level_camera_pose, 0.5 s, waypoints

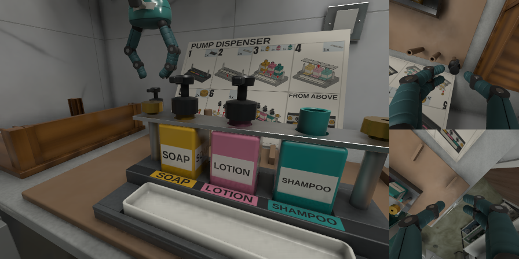R 310 -18 235, 0 100 1, 94 0 35, 33, tips 0 -26 145, 12 24 146, -12 24 147. L -92 -6 418, 0 100 0, -98 0 18, 35, tips 0 27 146, 12 -25 147, -12 -26 147. Base. Head 4 17. Camera 167, 0 30 95, 100 0 0
R577495309500600501594500535033t500500500i500500500m500500500 L477499354500600500402500518035t500500500i500500500m500500500 B500500500 E500500

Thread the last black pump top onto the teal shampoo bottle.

Rm500499500 L477499356501600500400501508037t500501500i500498500m500498500
